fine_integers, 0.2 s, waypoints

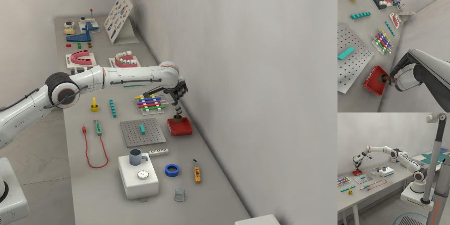R 917 60 121, 38 -12 -92, 36 93 3, 0, tips 21 51 176, 23 78 178, 9 64 89, -15 61 79, -31 59 72. Base. Camera 40 -1182 1028, 47 71 -52, 84 -54 3
91739,6001,12098,5090,26855,-659,0,2127,5127,17643,2321,7842,17825,901,6418,8913,-1461,6065,7936,-3120,5914,7218,0,0,0

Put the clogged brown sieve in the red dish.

92091,6159,11976,5011,26845,-541,0,2527,6927,17043,2608,6080,17212,897,6410,8885,-1487,6111,7871,-3034,5864,7277,-2,-9,0
